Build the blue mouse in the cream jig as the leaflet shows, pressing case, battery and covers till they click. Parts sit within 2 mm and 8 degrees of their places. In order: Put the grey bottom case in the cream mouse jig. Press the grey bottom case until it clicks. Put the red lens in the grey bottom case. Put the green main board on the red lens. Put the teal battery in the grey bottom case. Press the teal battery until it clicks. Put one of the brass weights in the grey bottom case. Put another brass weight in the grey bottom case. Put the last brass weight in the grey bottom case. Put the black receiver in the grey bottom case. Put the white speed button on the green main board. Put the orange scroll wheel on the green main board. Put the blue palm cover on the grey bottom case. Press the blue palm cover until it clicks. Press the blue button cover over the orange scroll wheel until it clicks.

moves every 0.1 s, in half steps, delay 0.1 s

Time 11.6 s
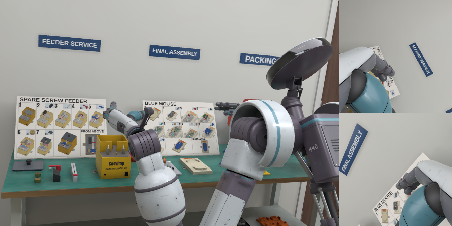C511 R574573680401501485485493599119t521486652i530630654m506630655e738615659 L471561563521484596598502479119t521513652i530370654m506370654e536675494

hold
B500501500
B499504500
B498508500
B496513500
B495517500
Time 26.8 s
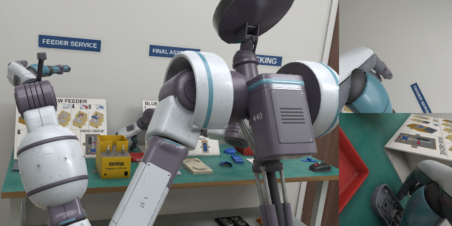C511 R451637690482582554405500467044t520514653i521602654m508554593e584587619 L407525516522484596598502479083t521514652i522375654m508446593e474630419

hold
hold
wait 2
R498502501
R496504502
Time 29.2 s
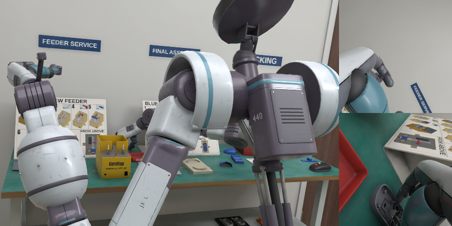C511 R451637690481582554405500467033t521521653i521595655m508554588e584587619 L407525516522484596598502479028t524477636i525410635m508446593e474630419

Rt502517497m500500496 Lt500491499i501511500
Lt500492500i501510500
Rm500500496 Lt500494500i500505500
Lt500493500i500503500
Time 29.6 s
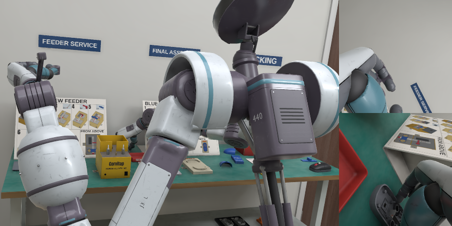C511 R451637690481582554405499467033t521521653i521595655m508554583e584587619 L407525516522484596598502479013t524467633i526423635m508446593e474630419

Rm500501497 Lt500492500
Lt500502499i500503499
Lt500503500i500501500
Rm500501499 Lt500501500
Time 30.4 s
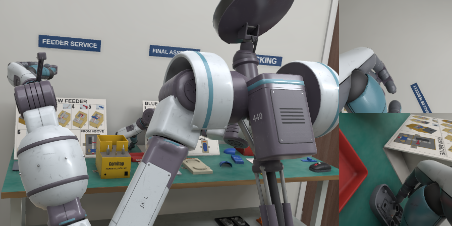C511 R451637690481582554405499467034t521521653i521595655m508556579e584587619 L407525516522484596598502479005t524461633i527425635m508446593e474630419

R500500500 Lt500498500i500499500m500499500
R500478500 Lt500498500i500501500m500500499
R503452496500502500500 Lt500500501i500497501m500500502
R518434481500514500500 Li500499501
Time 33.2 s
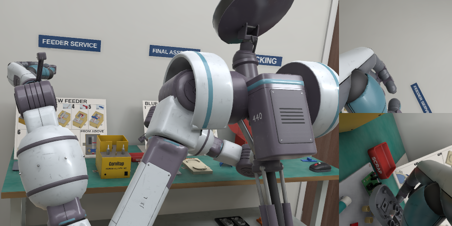C511 R502624640550582527451500587034t520521653i521594655m508556579e597613604 L407525516521484596598502479003t524459633i527425636m509446593e474630419

hold
Re503486512
Re510466531
Re514448544
R500500500500500500500e513442547
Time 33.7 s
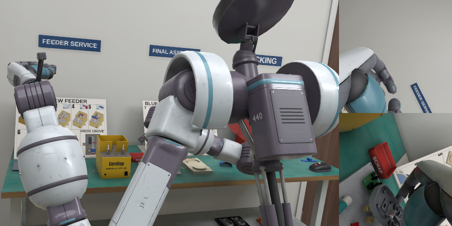C511 R502624640550582528451500587034t520521653i521594655m508556579e599607609 L407525516522484596598502479003t524459633i527425636m509446593e474630419

Re510438546
Re510438544
R499498503e509436542
R501498502e505434540
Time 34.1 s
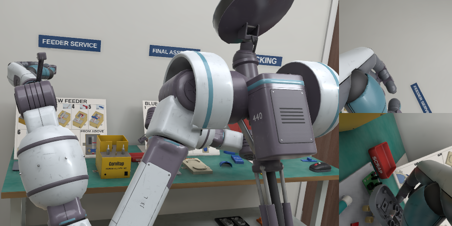C511 R502625639550582528451500587034t520521653i521594655m508556579e601594618 L407525516521484596598502479003t524459633i527425636m509446593e474630419

Re504434536
Re501432535
Re500430533
Re497430530
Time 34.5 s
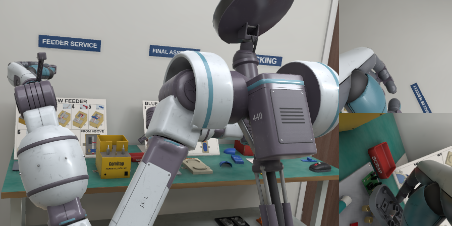C511 R502624640550582528451500587034t520521653i521594655m508556579e601580626 L407525516521484596598502479003t524459633i527425636m509446593e474630419

R498498501e495428527
Re491426524
Re490424522
R500498500e487426519
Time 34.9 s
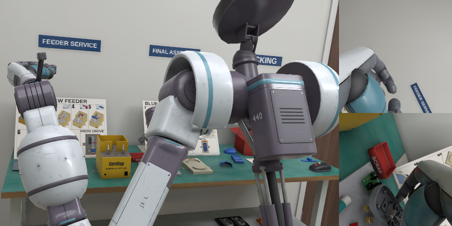C511 R502624640550582528451500587034t520521653i521594655m508556579e599565631 L407525516521484596598502479003t524459633i527425636m509446593e474630419

Re486424518
Re484422514
Re481422511
R498498501e477418508
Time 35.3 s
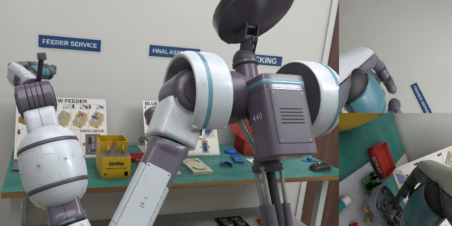C511 R502625640550582528451500587034t520521653i521594655m508556579e596553633 L407525516521484596598502479003t524459633i527425636m509446593e474630419

Re476422505
R498496501e474420501
R502498499501502502500e472422497
R514498496501516502500e469438495
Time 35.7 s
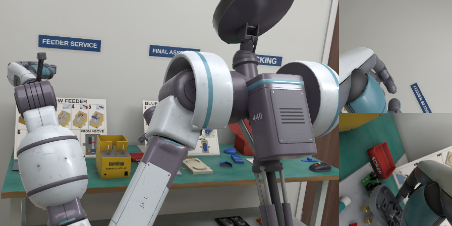C511 R502625640550582528451500587034t520521653i521594655m508556579e589533634 L407525516521484596598502479003t524459633i527425636m509446593e474630419

R528498489500530500500e480474496
R537500485498538501500e493506499
R539500484498540501500e493502499
R540500486499540498500e485478496
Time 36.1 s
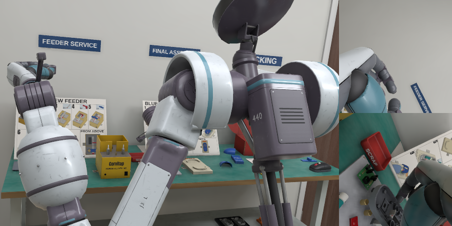C511 R508624637554582517470500595034t520521653i521594655m508556579e587530633 L407525516522484596598502479003t524459633i527425636m509446593e474630419

R538496487501540497500e477460493
R537498485499540498500e489474496
R540500486499542498500e495484498
R539500493500542500500e492480497
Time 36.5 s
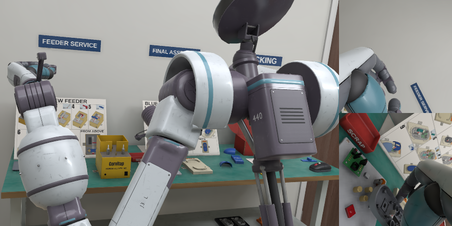C511 R517624633557582501497500600034t520521653i521594655m508556579e585524633 L406525516521484596598502479003t524459633i527425636m509446593e474630419

R538500500499540498500e502486499
R536500505499540498500e499482498
R533498509499540498500e504478498
R532500516500540500500e498470496
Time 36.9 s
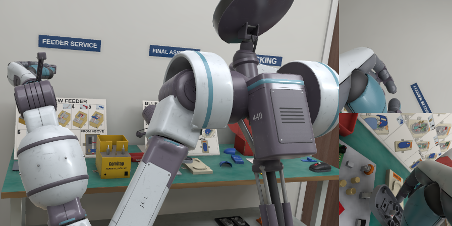C511 R524624633555582485526500597034t520521653i521594655m508556579e585520632 L407525516522484596598502479003t524459633i527425636m509446593e474630419

R530496521500540500500e504478498
R530500526499540498500e514494502
R530500526499540498500e525510506
R531500528500540500500e528514507
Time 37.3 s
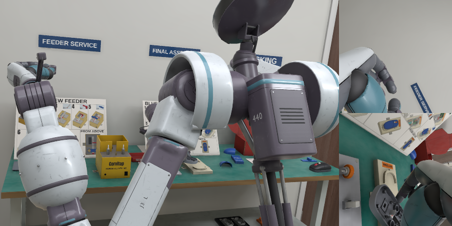C511 R530624637549582470552500585034t520521653i521594655m508556579e587518633 L407525516521484596598502479003t524459633i527425636m509446593e474630419

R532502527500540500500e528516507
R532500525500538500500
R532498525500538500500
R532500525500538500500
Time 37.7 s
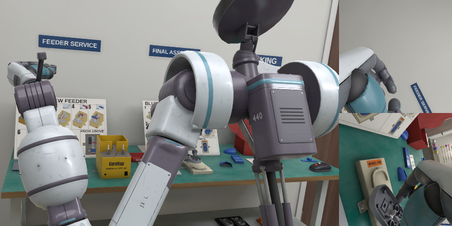C511 R536624641538582458574500567034t520521653i521594655m508556579e594521634 L407525516522484596598502478003t524459633i527425636m509446593e474630419

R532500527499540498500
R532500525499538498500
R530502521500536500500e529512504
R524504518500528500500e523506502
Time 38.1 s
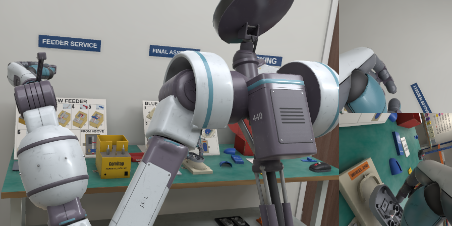C511 R542624646526582449589500545034t520521653i521594655m508556579e600525635 L407525516522484596598502478003t524459633i527425636m509446593e474630419

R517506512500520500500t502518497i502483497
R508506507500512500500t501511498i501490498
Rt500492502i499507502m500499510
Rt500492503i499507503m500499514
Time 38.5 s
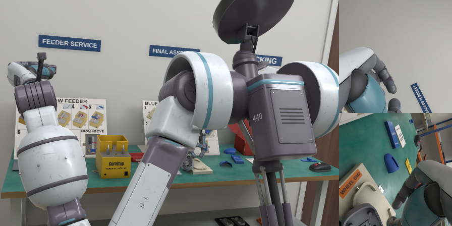C511 R545625648518582446595500532002t522542650i524573652m508555579e603526635 L407525516522484596598502479003t524459633i527425636m509446593e474630419

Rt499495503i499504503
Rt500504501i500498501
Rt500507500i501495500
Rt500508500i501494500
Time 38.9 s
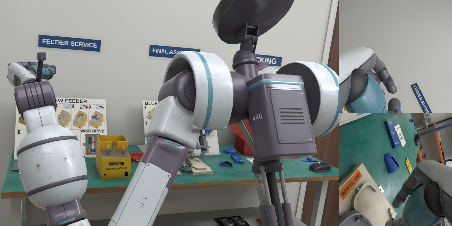C511 R545625648519582446595500532011t521535654i523580655m509554593e603526635 L407525516522484596598502479003t524459633i527425636m509446593e474630419

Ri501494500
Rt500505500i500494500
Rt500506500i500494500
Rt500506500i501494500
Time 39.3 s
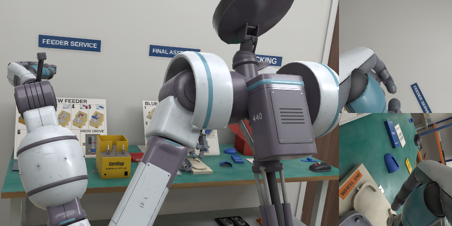C511 R545626648519582446595500533000t522544654i524572655m508555593e602526635 L407525516522484596598502479003t524459633i527425636m509446593e474630419

Rt500503500i501496500
R495500498504498498500t500495499i500505499
R488498493512496497500t500490499i499510499
R484498490514494498500t500488500i498513500
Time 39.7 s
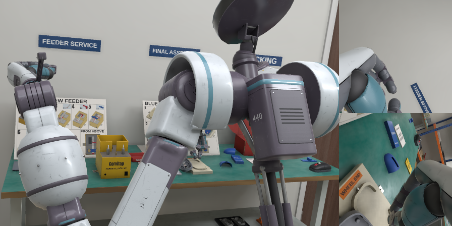C511 R544626648519582447594499533000t522547654i525569655m508555593e602526635 L407525516522484596598502478003t524459633i527425636m509446593e474630419

R485498492514496498500t500488500i498512500
R488502493512496497500t500488500i498511500
R489502494512496497500t500488500i499511500
R490502493510496498500t500488500i499512500
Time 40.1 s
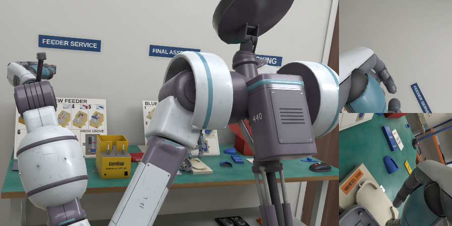C511 R541626647523587457593494536019t522531653i523585655m509555593e598524635 L407525516522484596598502479003t524459633i527425636m509446593e474630419

R490502493508496498500t500488500i499512500
R493504494507498497500t500488500i499511500
R494504496505498497500t500492500
R494502496505498497500
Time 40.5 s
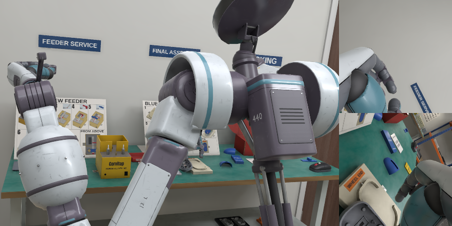C511 R540626646525589462592490538041t521516653i521600655m508555593e596523634 L407525516521484596598502479003t524459633i527425636m509446593e474630419

R494502496506498499500
hold
R499502498
hold
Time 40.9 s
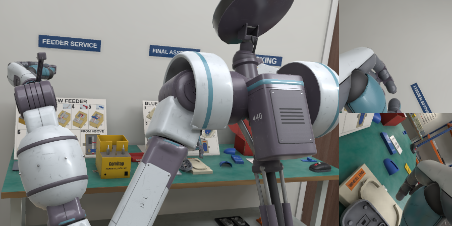C511 R539627645526590466592488538044t521514653i521602655m508555593e595523634 L407525516522484596598502479003t524459633i527425636m509446593e474630419

hold
R498502501
R500512500
R503522501
